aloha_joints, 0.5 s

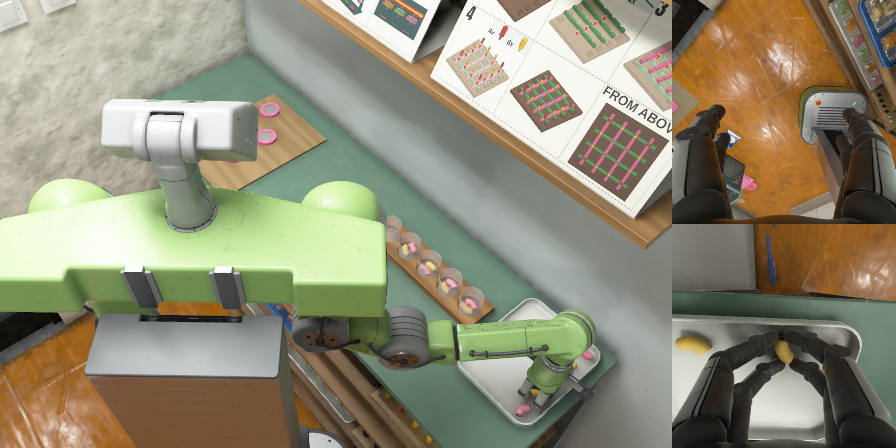R joints 89 -13 61 52 136 125 -88, 83 -617 20, 0 0 -100, -70 71 0, 6, tips 19 -14 146, 18 8 146, -18 13 146, -18 -6 146. L joints 36 -34 56 94 67 -156 121, 316 368 67, 0 0 -100, 0 -100 0, 126, tips 18 74 147, 18 -74 147, -18 -74 147, -18 74 147. Torso joints 734. Base. Camera -518 -216 1333, 63 3 -78, 2 -100 -1
[0.629, -0.599, 0.974, 1.644, 1.163, -2.718, 2.105, 1.00, 0.018, 0.074, 0.147, 0.018, -0.074, 0.147, -0.018, -0.074, 0.147, -0.018, 0.074, 0.147, 1.561, -0.225, 1.073, 0.904, 2.371, 2.184, -1.533, 0.05, 0.019, -0.014, 0.146, 0.018, 0.008, 0.146, -0.018, 0.013, 0.146, -0.018, -0.006, 0.146, 0.734, 0.000, 0.000, 0.000]

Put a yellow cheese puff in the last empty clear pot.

[0.630, -0.598, 0.974, 1.643, 1.163, -2.717, 2.104, 1.00, 0.018, 0.074, 0.147, 0.018, -0.074, 0.147, -0.018, -0.074, 0.147, -0.018, 0.074, 0.147, 1.538, -0.269, 1.168, 0.915, 2.306, 2.286, -1.575, 0.00, 0.019, -0.007, 0.144, 0.018, -0.001, 0.142, -0.018, 0.005, 0.142, -0.018, 0.001, 0.142, 0.734, 0.000, 0.000, 0.000]
